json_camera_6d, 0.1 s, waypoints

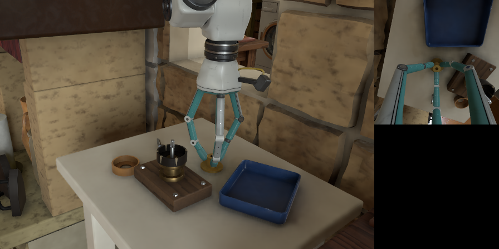R 52 66 700, -4 91 41, -84 19 -51, 19, tips 0 -15 199, 13 8 200, -15 8 200. Base. Camera 1130, 4 -91 -41
{"arm": {"position": [0.052, 0.066, 0.700], "rotation": [0.541, 0.364, -0.758, -0.840, 0.195, -0.506], "gripper": 0.019, "thumb": [0.000, -0.015, 0.199], "index": [0.013, 0.008, 0.200], "middle": [-0.015, 0.008, 0.200]}, "base": [0.000, 0.000, 0.000]}

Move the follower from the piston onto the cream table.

{"arm": {"position": [0.053, 0.054, 0.694], "rotation": [0.541, 0.364, -0.759, -0.841, 0.194, -0.506], "gripper": 0.023, "thumb": [0.000, -0.018, 0.199], "index": [0.015, 0.009, 0.200], "middle": [-0.016, 0.009, 0.199]}, "base": [0.000, 0.000, 0.000]}
